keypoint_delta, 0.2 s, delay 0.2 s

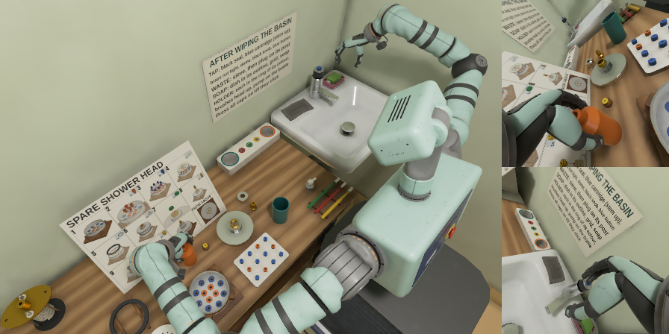R 329 655 959, 0 100 0, -89 0 45, 52, tips 12 7 105, 17 71 106, 3 71 105. L -237 896 351, 0 100 0, -28 0 -96, 43, tips 13 -12 105, 20 -68 105, 5 -67 105. Base. Camera 968, -3 80 60, 100 4 0

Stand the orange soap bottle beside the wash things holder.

R500500500504500498496500502t501500500i500500500m500500500 L506466506503501515495501486t501479496i499512498m500512497 B500500500
